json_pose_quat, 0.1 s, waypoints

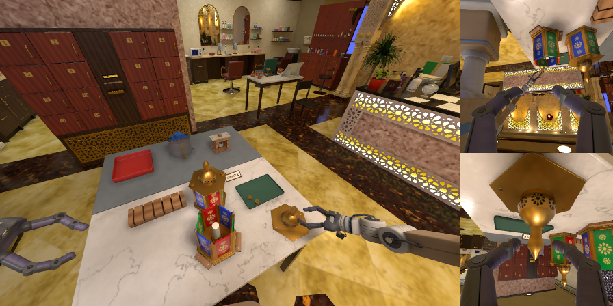R 409 -398 112, 63 52 -58, -64 77 0, 49, tips 0 -33 146, 0 33 147. L 303 327 379, 9 -82 -57, 99 11 0, 49, tips 0 33 146, 0 -32 147. Base. Camera 99 -13 765, 77 -12 -63, -15 -99 0
{"right": {"position": [0.409, -0.398, 0.112], "rotation": [0.433, -0.301, 0.835, 0.155], "gripper": 0.049, "thumb": [0.000, -0.033, 0.146], "index": [0.000, 0.033, 0.147]}, "left": {"position": [0.303, 0.327, 0.379], "rotation": [0.345, 0.591, 0.661, -0.309], "gripper": 0.049, "thumb": [0.000, 0.033, 0.146], "index": [0.000, -0.032, 0.147]}, "base": [0.000, 0.000, 0.000]}

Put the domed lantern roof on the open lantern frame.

{"right": {"position": [0.423, -0.387, 0.101], "rotation": [0.433, -0.307, 0.832, 0.159], "gripper": 0.026, "thumb": [0.000, -0.026, 0.145], "index": [0.000, 0.021, 0.144]}, "left": {"position": [0.303, 0.327, 0.378], "rotation": [0.345, 0.592, 0.660, -0.308], "gripper": 0.050, "index": [0.000, -0.033, 0.146]}}
